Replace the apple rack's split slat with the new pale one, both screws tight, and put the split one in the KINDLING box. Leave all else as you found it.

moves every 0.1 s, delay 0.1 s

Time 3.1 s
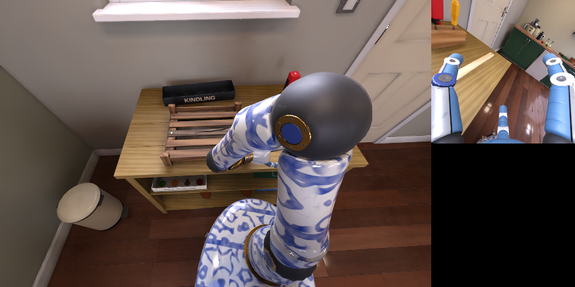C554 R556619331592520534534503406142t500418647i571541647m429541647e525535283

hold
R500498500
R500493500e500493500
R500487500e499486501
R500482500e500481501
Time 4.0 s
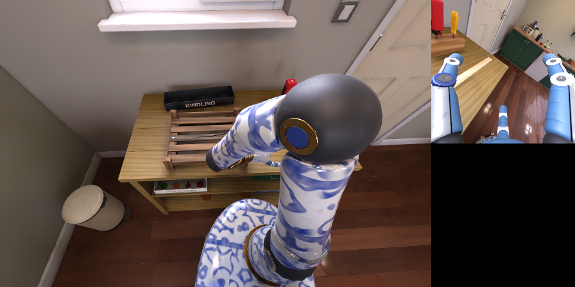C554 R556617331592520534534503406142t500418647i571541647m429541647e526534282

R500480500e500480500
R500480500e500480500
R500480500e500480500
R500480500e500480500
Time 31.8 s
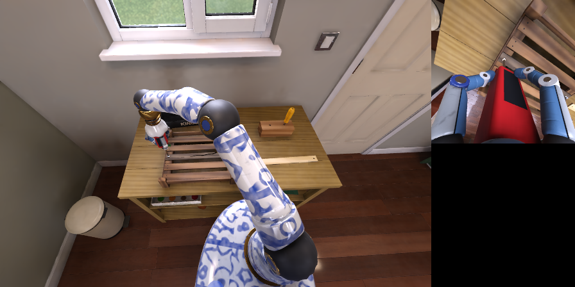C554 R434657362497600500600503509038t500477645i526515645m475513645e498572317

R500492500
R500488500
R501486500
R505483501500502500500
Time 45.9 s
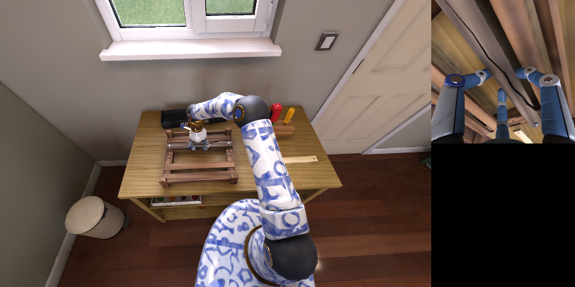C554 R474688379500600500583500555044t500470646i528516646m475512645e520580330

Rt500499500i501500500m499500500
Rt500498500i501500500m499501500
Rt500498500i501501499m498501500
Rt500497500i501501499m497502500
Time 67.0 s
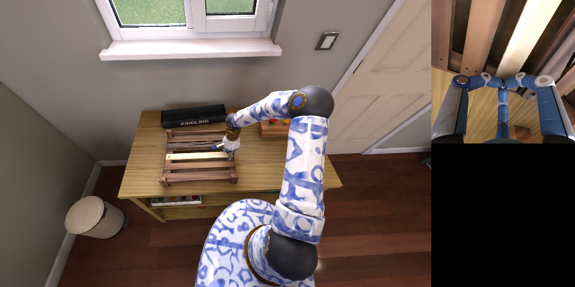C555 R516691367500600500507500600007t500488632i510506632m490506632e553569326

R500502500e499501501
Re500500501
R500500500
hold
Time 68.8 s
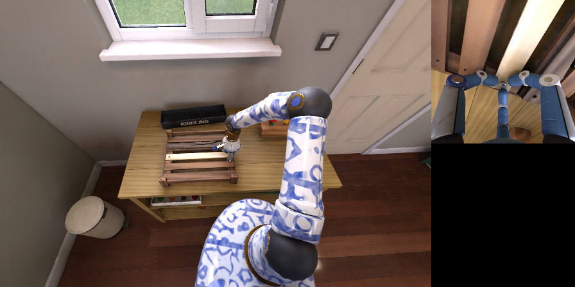C554 R515692367500600500507500600020t500482632i515509632m484509632e553570326

R498485500
R489478502
R477477504
R461484506
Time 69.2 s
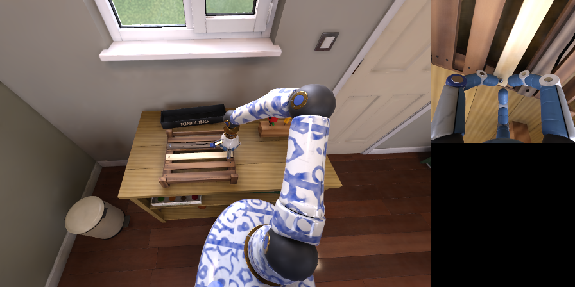C554 R510683368500600500507500600020t500482632i515509632m484509632e551566324

R449492507e471509509
R444497509e467515511
R444499509e464517511
R444500508e463519509
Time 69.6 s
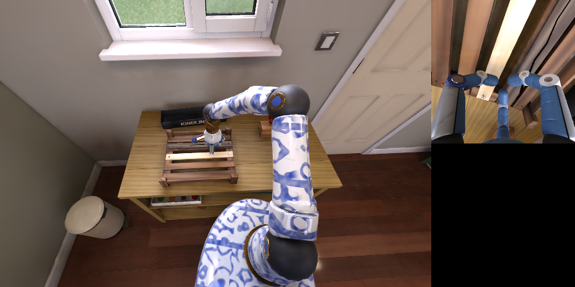C555 R489681372500600500507500600020t500482632i515509632m484509632e540569327

R444501508e461521507
R443500509501500500500e460524505
R444500509e459526503
R444500509e457530500
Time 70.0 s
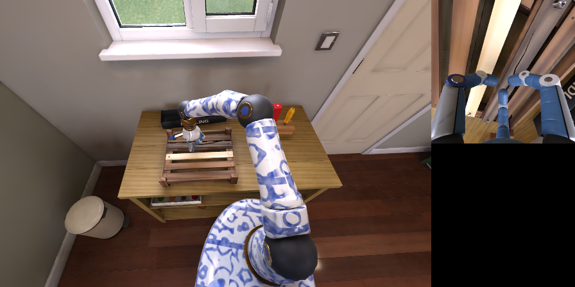C554 R461681376500600499507501600020t500482632i515509632m484509632e518583331

R445500508
R452502507
R460504507
R472505505
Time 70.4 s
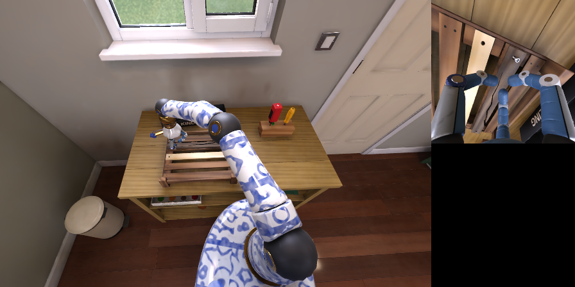C554 R439682379500600499507501600020t500482632i515509632m484509632e499598328

R483504503
R493502502
R498501501
R500500501
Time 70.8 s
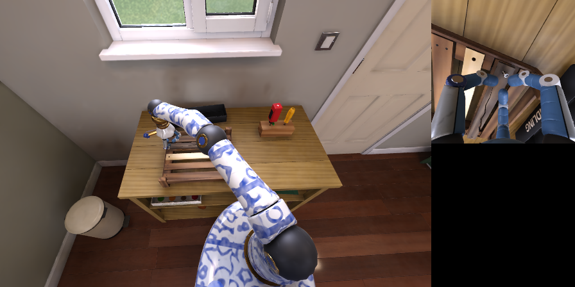C555 R435683379500600500506500600020t500482632i515509632m484509632e493604326

hold
R500500500500501500500
R500500500500503500500
R500500501500505500500
R500500501500509500500
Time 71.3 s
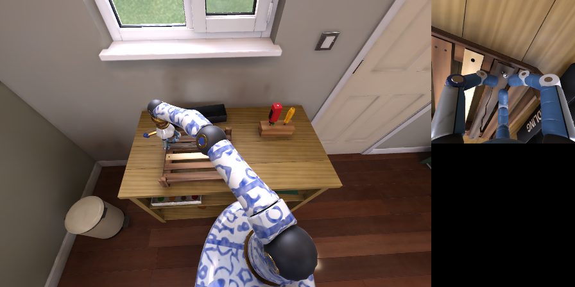C554 R435683380500600500511500599020t500482632i515509632m484509632e493604325

R500501500500514500500
R499502500500518500500
R499503501500521500500
R499504501501524500500
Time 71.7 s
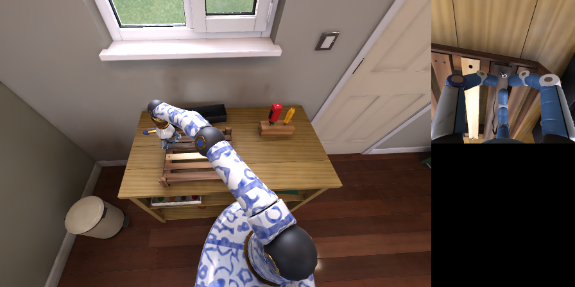C554 R434684380500600500537500593020t500482632i515509632m484509632e492606325

R498503500501526501500
R499502501500524501500
R499502501500520500500
R499502501500516500500
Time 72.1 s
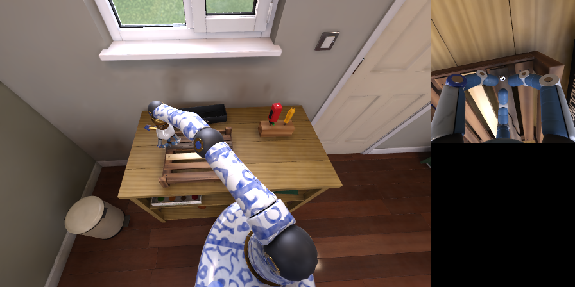C555 R434686380500600501567500574020t500482632i515509632m484509632e491607324

R500502501500512500500
R500502500500507500500
R499503499500503500500
R500504500
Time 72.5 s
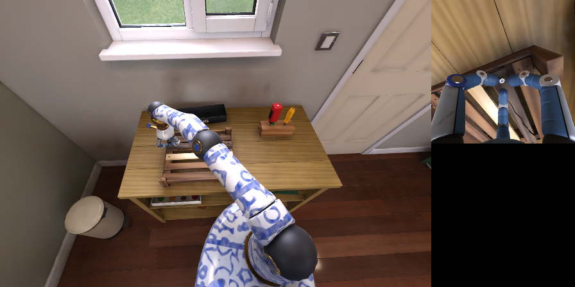C554 R433687380500600500576500565020t500482632i515509632m484509632e490608324

R500505500501501501500
R500506500
R501505500500500500500
R500503499
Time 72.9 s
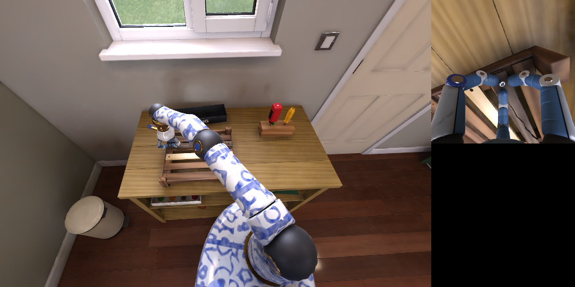C554 R433689381499600501577500564020t500482632i515509632m484509632e490609324

R500502497
R501500497499500499500
R501500497
R500499497
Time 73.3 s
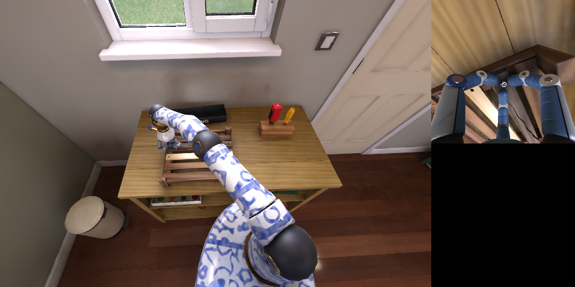C554 R434690380500600500577500564019t500482632i515509632m484509632e490609324

R501498498
R501498498
R500498498
R501498498
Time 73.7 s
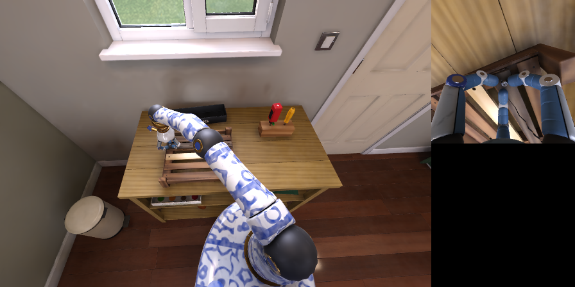C555 R434689378500600500577500564019t500482632i515509632m484509632e491606324

R501499498
R501499498
R500498498
hold
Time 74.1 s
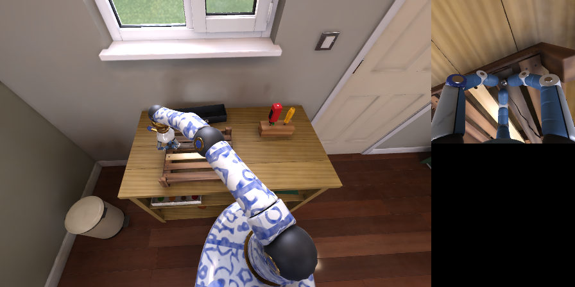C554 R434688378500600500577500564019t500482632i515509632m484509632e492604324

R500500499
hold
hold
hold
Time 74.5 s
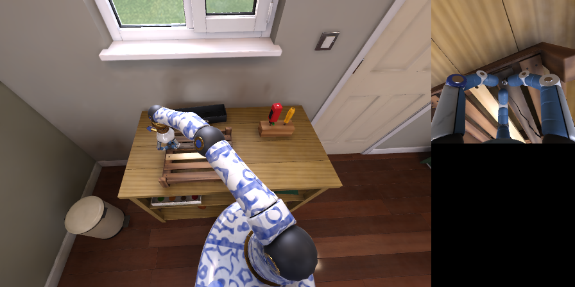C554 R434688377500600500577500564019t500482632i515509632m484509632e492604324

R500499502
R500499503
R500499504
R500499504
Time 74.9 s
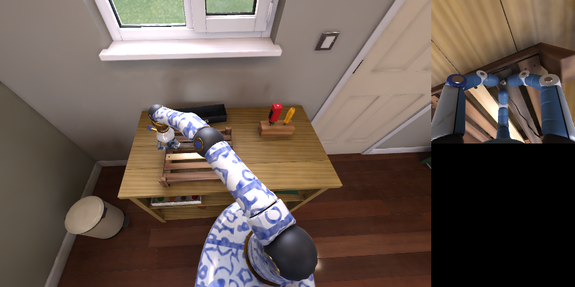C555 R434688378500600500577500564019t500482632i515509632m484509632e491605324

hold
hold
hold
R499501499
R499503498
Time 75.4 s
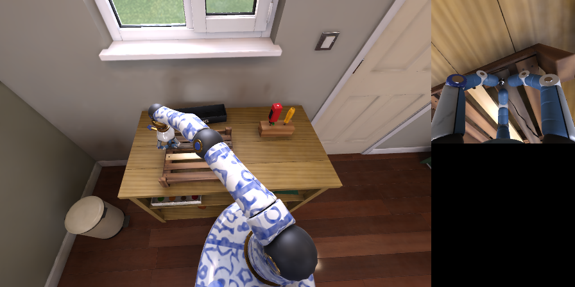C554 R434688379500600500577500564019t500482632i515509632m484509632e491607324

R500504499
R500504500
hold
Rm500500501
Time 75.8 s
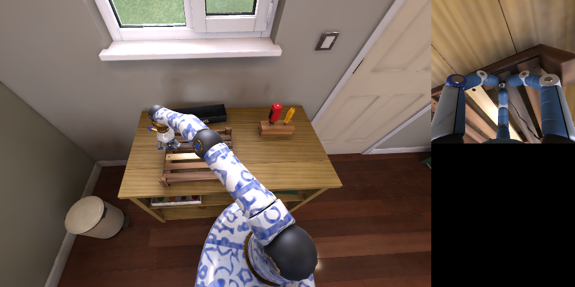C554 R433690379500600500577500564019t500483632i515509632m484509632e490608324

Rt500499501i501501501
hold
Rt500502501i498499501m502499501
Rt500504501i496498501m504498501
Rt500504500m504497500
Rt500504500i496497500m504497500
Rt500504500i496497500m504497500
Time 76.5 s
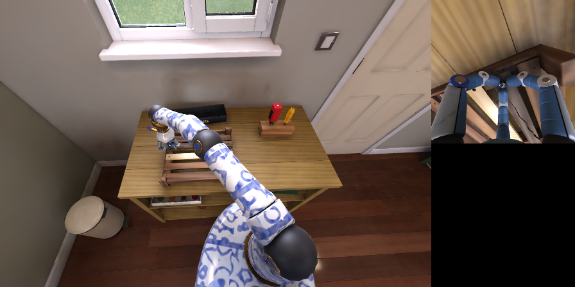C554 R433690379500600500577500564012t500486632i512507633m488507632e490608324

Rt500504500i496497500m504498500
Rt500500499i499500499m501500499
R501501500t500501498i497498497m503498497
hold
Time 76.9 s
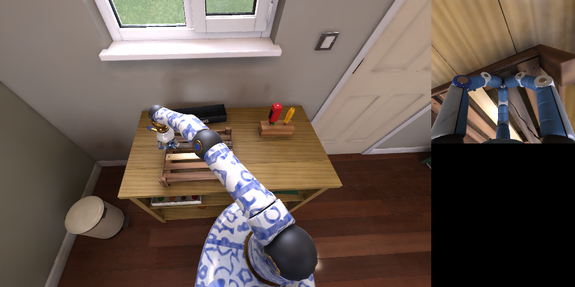C554 R433690379500600500577500564008t500488632i510506633m490506632e490607324

hold
R500500499
hold
hold
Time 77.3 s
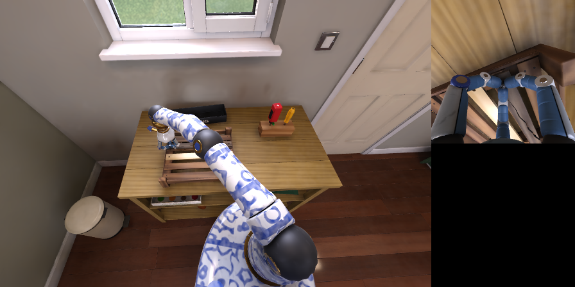C554 R434690379500600500577500564007t500488632i510505632m490506632e491607324

R500497500
R500493500
R500490500
R500490499
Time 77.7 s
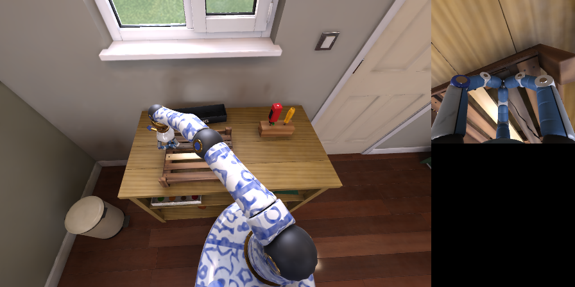C554 R434688379500600500577500564007t500488632i510505632m490505632e491605324

R500493495
R501496490
R502497483
R503497478
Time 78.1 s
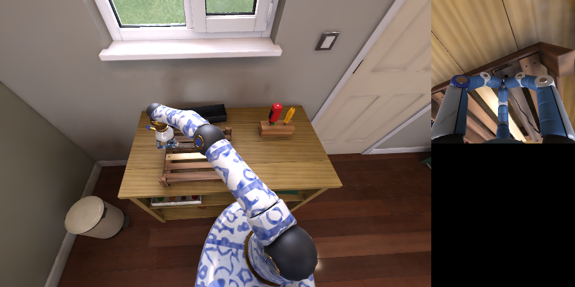C555 R434685376500600500577500564007t500488632i510505632m490505632e492601324

R503500475
R502503476
R502503482
R502502488
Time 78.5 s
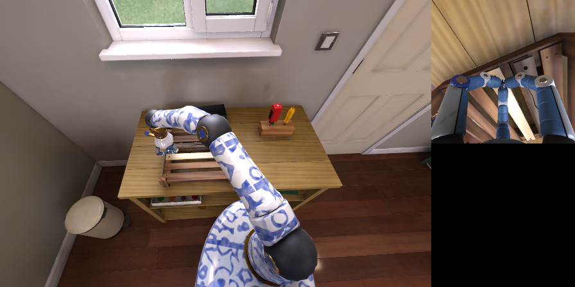C554 R435686365500600501577500564007t500488632i510505632m490505632e496588323

R501501494
R500500498
hold
hold
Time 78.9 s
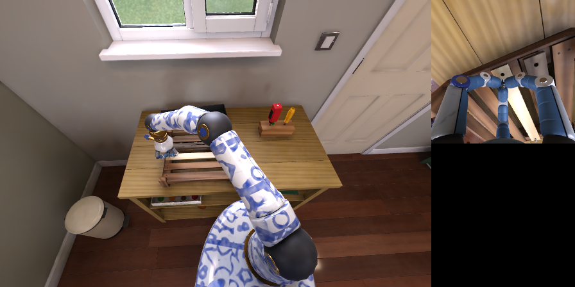C555 R435686363500600500577500564007t500488632i510505632m490505632e496587323

R499504501
R497508501
R497508501
R499505501
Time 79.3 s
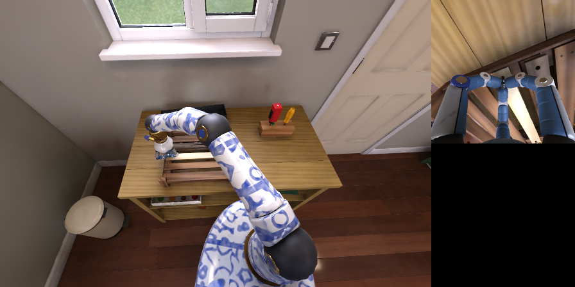C555 R434689363500600500577500564007t500488632i510505632m490505632e495589323

R500504500
R500505500
R500505500
R500504500
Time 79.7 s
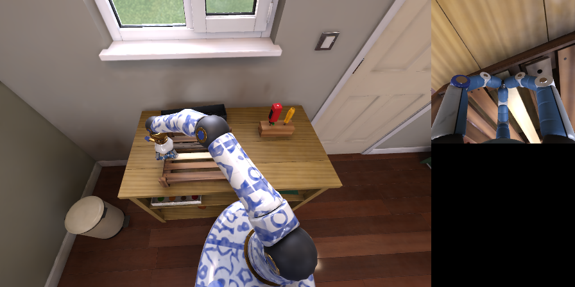C554 R434691363500600500577500564007t500488632i510505632m490505632e494591323

R500502500
hold
R500500500
hold
Ri499499499m501499499
Rt500501500i499500500m501500500
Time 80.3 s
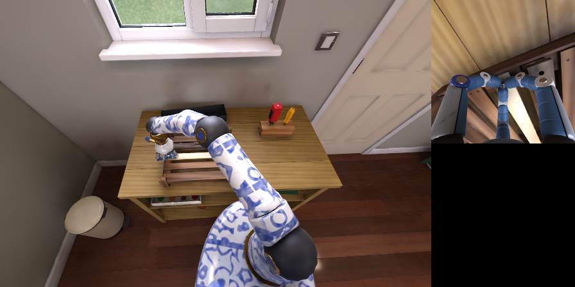C554 R434692363500600500577500564007t500488632i510505632m490505632e494592323

Rt500499500i501500500m499500500
Rt500498500i501501500m499501500
Rt500497500i502501500m498501500
Rt500497500i502501500m498501500
Rt500496500i503502500m497502500
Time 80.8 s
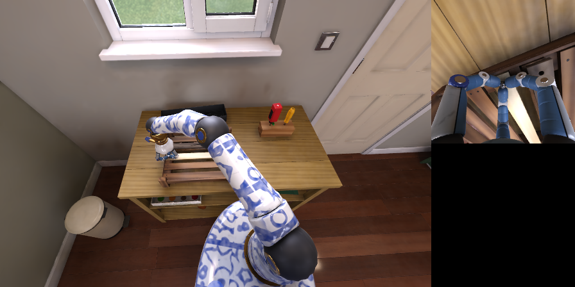C554 R434692363500600500577500564012t500485632i511506632m488506632e494592323

hold
Ri502501500
hold
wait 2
R500492500
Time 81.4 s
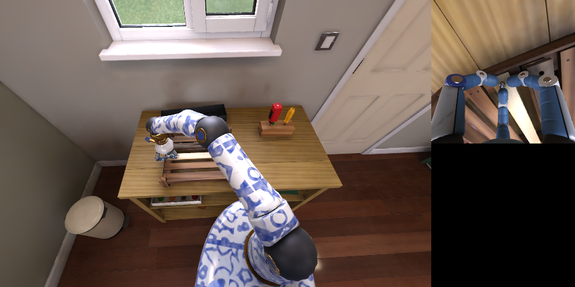C554 R434692363500600500577500564017t500482632i514508632m486508632e494592323

R501484500
R508478503i501501500m499501500
R515475507t500500501i502501501m499501501e517483504
R516480507m499501501e517486504
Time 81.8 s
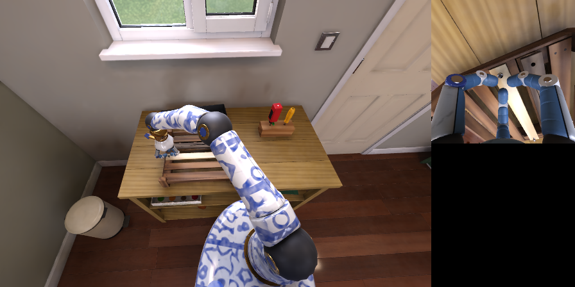C554 R437683365500600501577500564019t500482632i515508632m485509632e498585324

R513488506e511490502
R507494503
hold
hold
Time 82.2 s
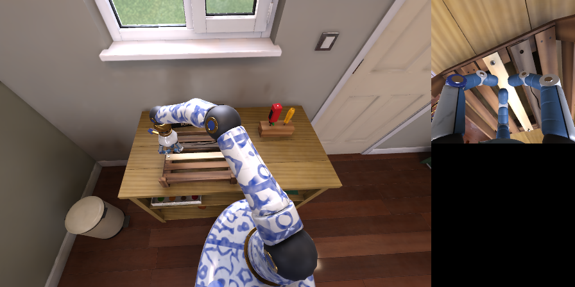C554 R441680366500600500577500564020t500482633i515509633m485509633e501583324

hold
Rt500497502i502502502m497501502
Rt500484511i514508511m486508511
Rt500464516i534520517m466520517
Rt500449512i548527512m452528512
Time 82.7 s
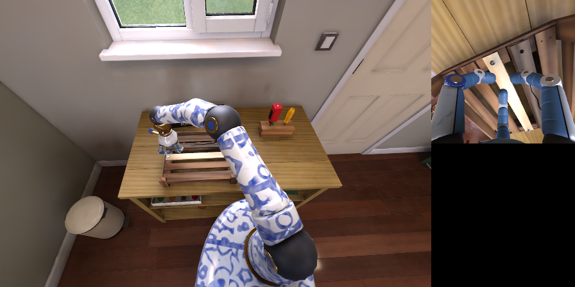C554 R441680366500600500577500564038t500472640i523513640m477513640e501583324

Rt500457504i542524503m458524503
Rt500471498
hold
Rt500494498
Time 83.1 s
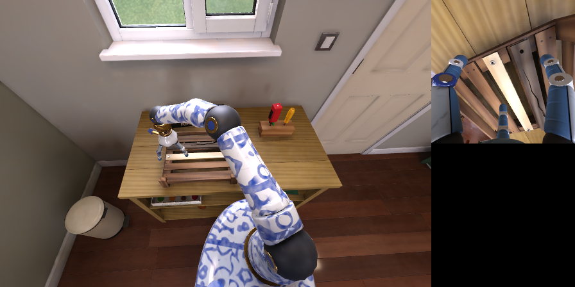C554 R441680366500600500577500564142t500420648i570540647m430540647e501583324

hold
R504500501t500508499i496498499m504498499
R511500502t500513500i491495500m509495500
R521500505500501500500t500512500i491495500m509495500
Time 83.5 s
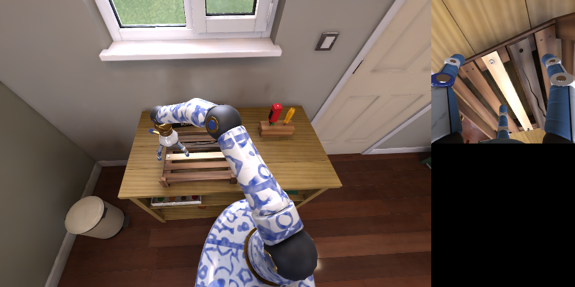C554 R443680367500600500577500564135t500426647i566538647m434538647e503582325

R532501508500502500500t500508500i491495500m509495500
R539502509500503500500t500506500i491495499m509495499
R542501510500503500500t500505500i491495499m509495499
R543501510499502500500t500505500i491495500m509495500
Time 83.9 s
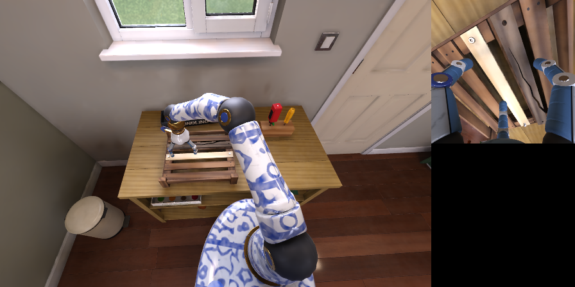C555 R457681370500600501579500561113t500435647i556532647m445532647e510578326

R543502510499503500500t500506500i490494500m510494500
R543502510500503500500t500507500i489494500m511494500e528493503
R542501510500503500500t500507500i490494500m510494500e528494503
R542501510500503500500t500508500i490494500m510494500e525495502
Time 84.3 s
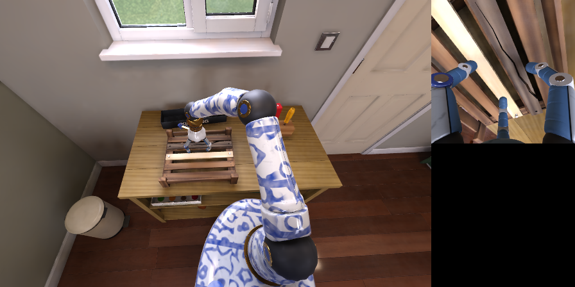C554 R476681375500600500581500558090t500443647i544525647m456525647e522573327

R540502510500502500500t500508500i496497500m504497500e523496501
R534502507500502499500t500508500i496497500m504497500e519498501
R524501505t500509500i497498500m503499500e513498500
R513500503500501500500t500501500i496498500m504498500
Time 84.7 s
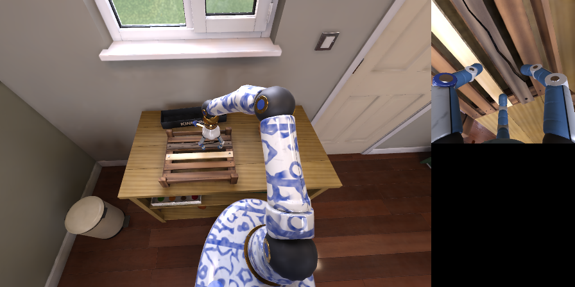C555 R492682379500600500584500555073t500453647i537521647m463521647e533571328

R505500502t500503500i492496499m508496499
Rt500504500i499500500m501500500
Rt500505499i497499499m503498499
Ri503502500m497502500
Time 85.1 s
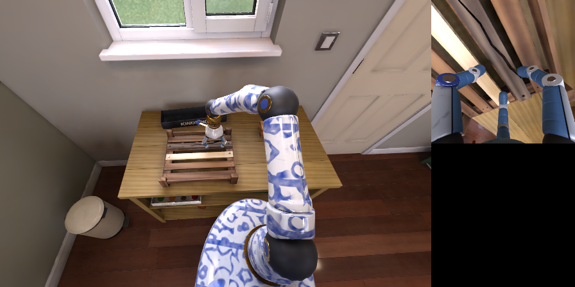C555 R494682379500600500584500555062t500458647i532519646m468519646e535571328

R500503499t500501500
R500509498
R500512499
R500511500
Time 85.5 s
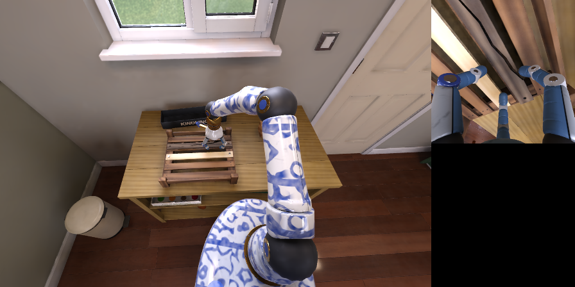C554 R494685379500600500584500555064t500459647i534520646m466520646e534572329

R500510500
R500510499
R500508499
R500503500
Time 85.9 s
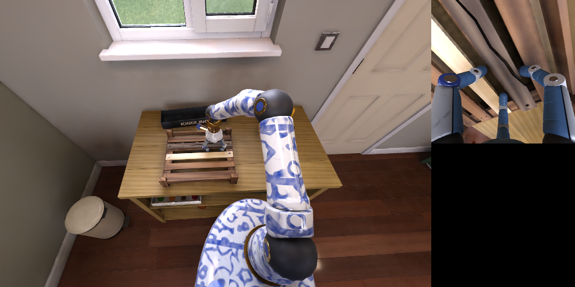C554 R494690379500600500584500554064t500459647i534520646m465520646e533575330

hold
Ri502501501
hold
Ri502501501
Rt500505500i497498500m504498500
Rt500511500i491495500m509495500
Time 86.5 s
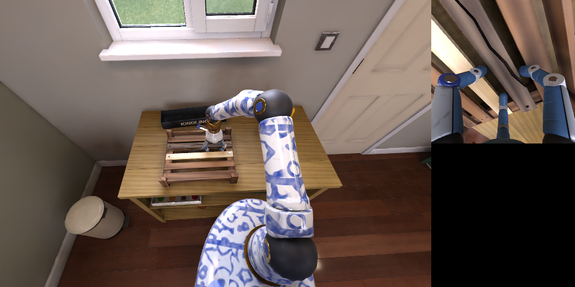C554 R494690379500600501584500555063t500460647i534520647m466520646e533575330

Rt500512500i490494500m510494500
Rt500507500i491495500m509494500
Rt500500499i497498499m501499499
Rt500503498i493496497m504498498
